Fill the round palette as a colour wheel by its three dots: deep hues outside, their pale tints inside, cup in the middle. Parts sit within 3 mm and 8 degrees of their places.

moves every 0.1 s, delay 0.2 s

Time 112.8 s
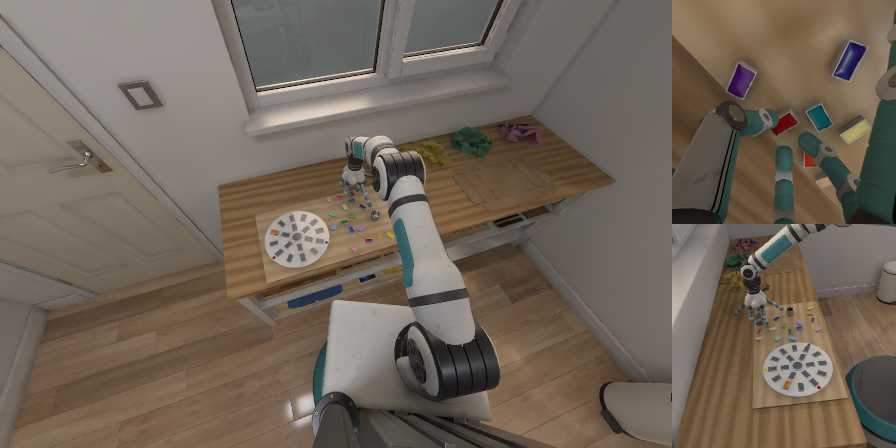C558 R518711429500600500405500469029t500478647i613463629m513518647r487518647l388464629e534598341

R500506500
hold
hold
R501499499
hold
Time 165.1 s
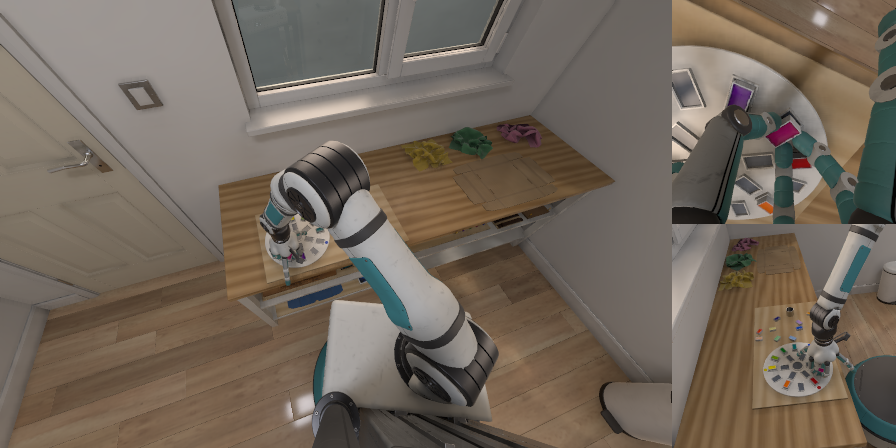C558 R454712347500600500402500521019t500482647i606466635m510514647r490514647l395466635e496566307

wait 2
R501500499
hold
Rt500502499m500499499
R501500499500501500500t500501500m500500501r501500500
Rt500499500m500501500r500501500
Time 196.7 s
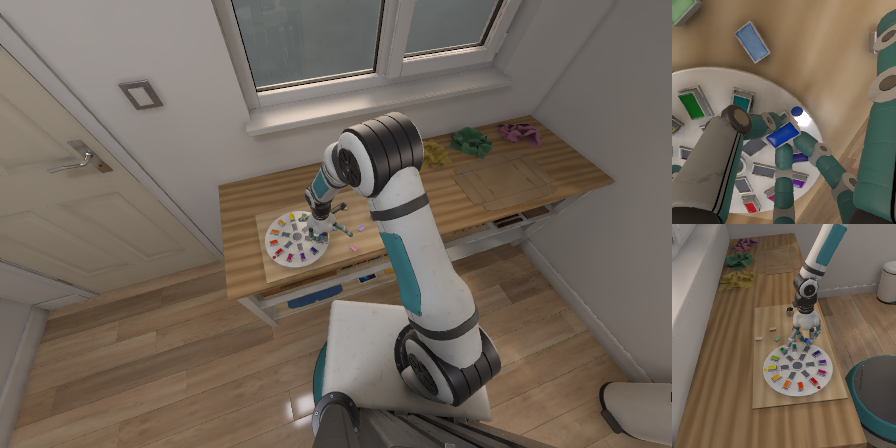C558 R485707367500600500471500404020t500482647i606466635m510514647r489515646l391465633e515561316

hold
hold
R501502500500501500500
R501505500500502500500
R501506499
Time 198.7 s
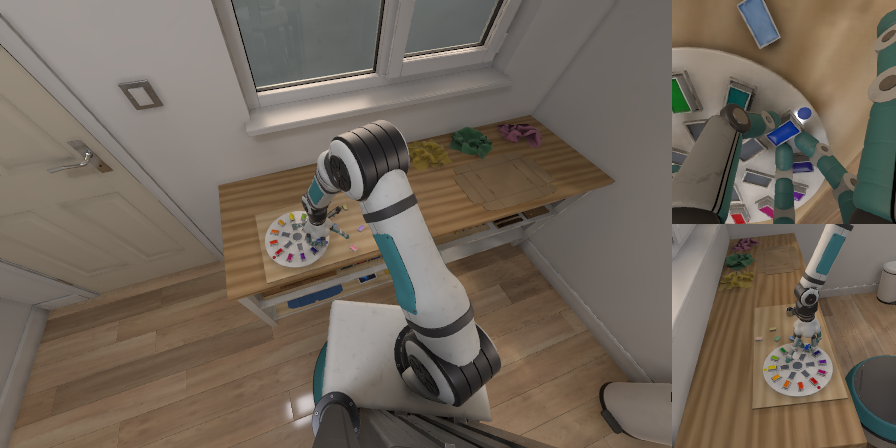C558 R483713366500600500477500403023t500481647i606466635m511515647r489516646l391465633e512565318

R502487499500501500500i506498495l497499497
R511483498500505500500
R523482495500510500500i502499498l497499497
R537488491500515500500i502499498l496499497
R548497489500518500500
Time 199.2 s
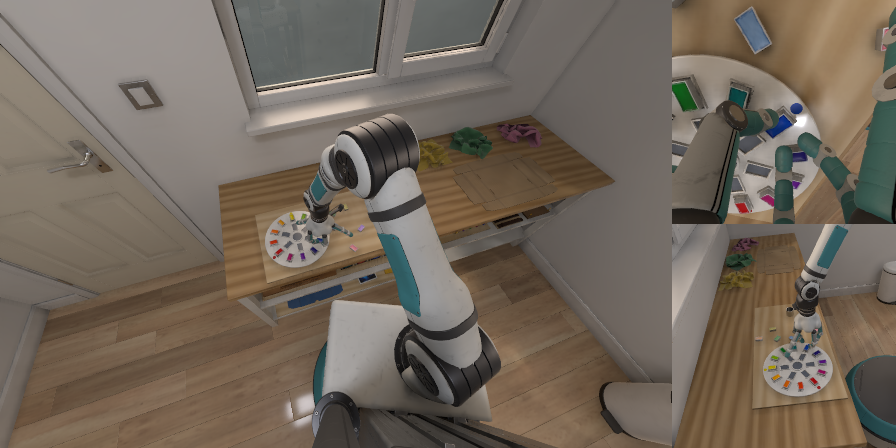C558 R486707365500600500472500404028t500478647i611464631m513518647r487518646l390464632e514561316

R552505488500518500500l498499498
R551510488500518500500
R541511491500516500500
R528511493500512499500
R514507496500507499500
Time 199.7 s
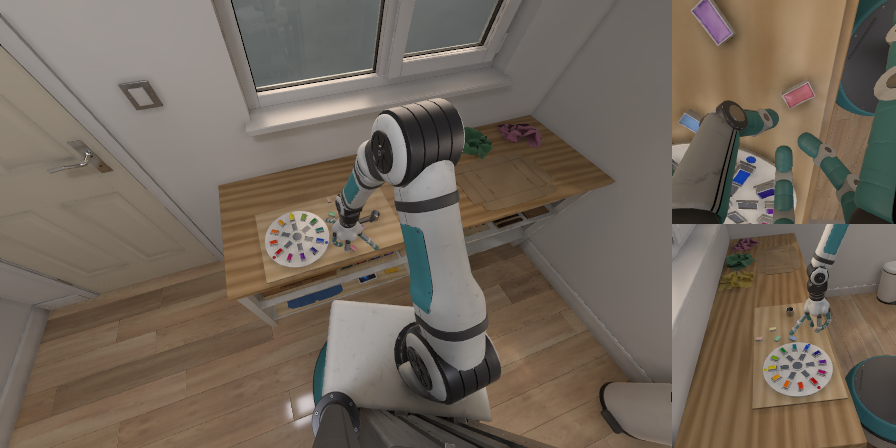C558 R511709360499600500442500418028t500478647i613463629m513518647r487518646l387463629e526555316

R505501498
hold
hold
R501506499
R501512499
R501512499
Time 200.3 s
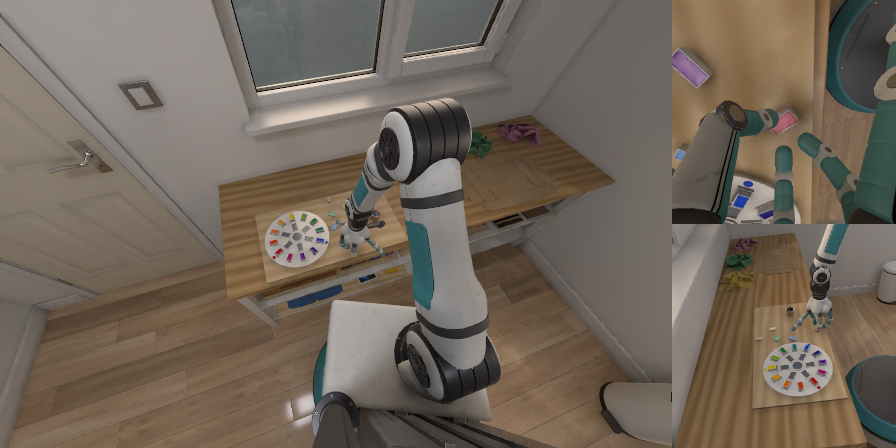C558 R517711358500600500435500424028t500478647i613463629m513518647r487518646l387463629e530556318

R500507500
R500503499
R501500499
hold
hold
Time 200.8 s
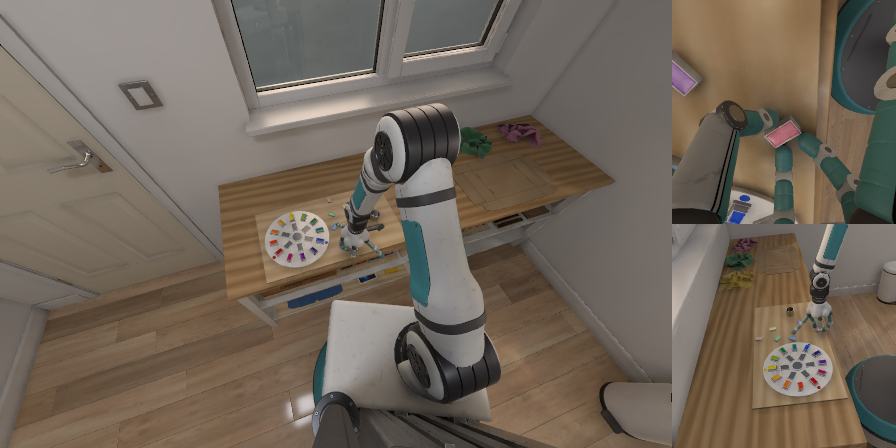C558 R517716358500600500435500424028t500478647i613463629m513518647r487518646l387463629e529560321

Rt500502500m499498500r501499501
Rt500505500m497495500r503497501
Rt500505500r503496500
Rt500506500m496495500r504495500
Rt500502499m498498499r502498499
Rt500502498i497501503r501498498l502501502
R500498499i495502504m499498498
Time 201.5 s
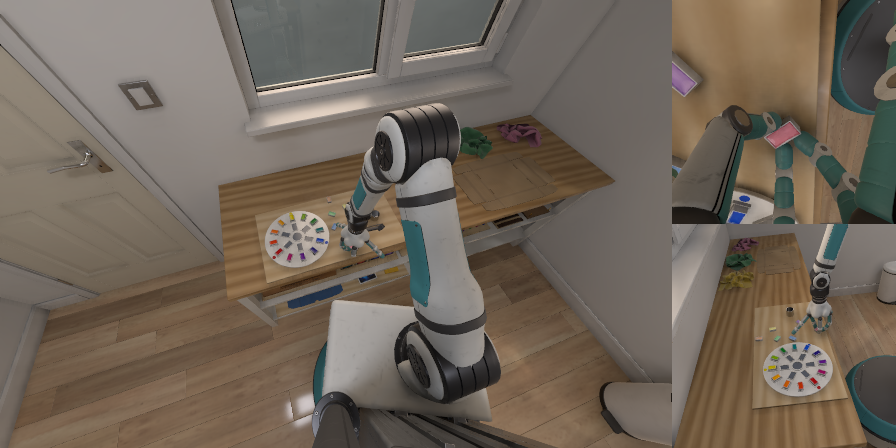C558 R517716358500600500435500424020t500482647i613463629m511514647r489515647l387463629e529560321

R500493499m500498499r500498499l503501503
R500487499i497501503r500499500
R496482499500505500500i498501502l502501502
R491479500500510500500
R484482500500514500500
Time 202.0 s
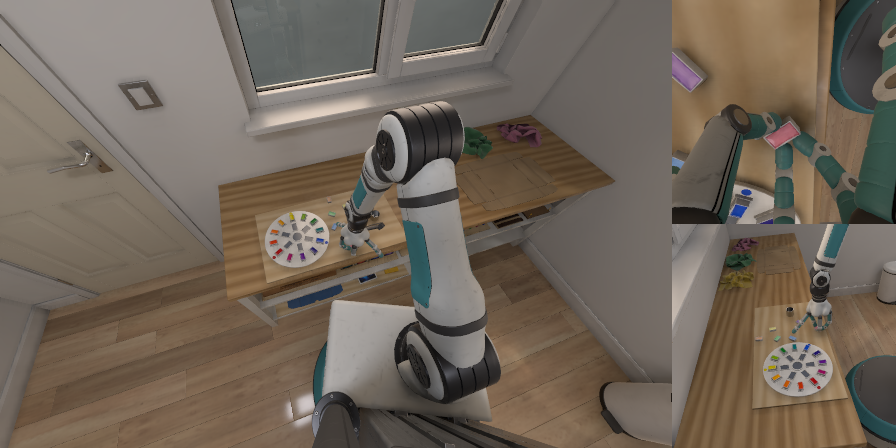C558 R517714358500600500435500424019t500482646i608465633m510514647r490514646l390464632e529558319

R478486500500517500500
R474492500500518500500
R473497501500518501500
R473500501500518501500
R472499501500519500500
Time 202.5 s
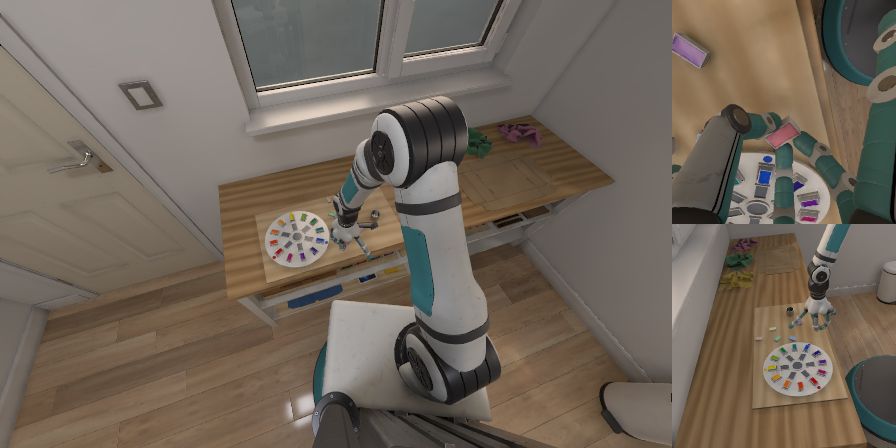C558 R507706359501600500417501444019t500482646i606466635m510514647r490515647l391465633e525553314

R472499501500519500500
R472499500500518501500
R472499500500518501500
R472499501500518500500
R472499501500518500500
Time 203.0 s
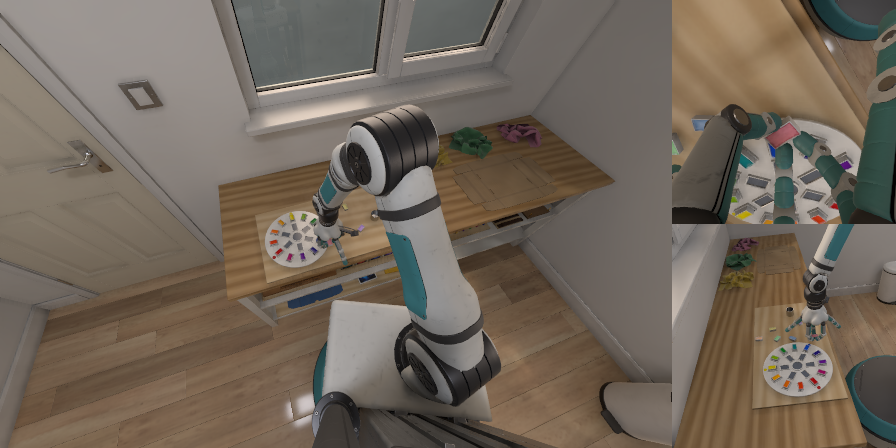C558 R491706360500600500403500477019t500482646i606466635m510514647r490515647l391465633e517556313

R472499501500518501500
R473499500500518501500
R473499501500519500500
R472498501500519500500
R472499500501518501500
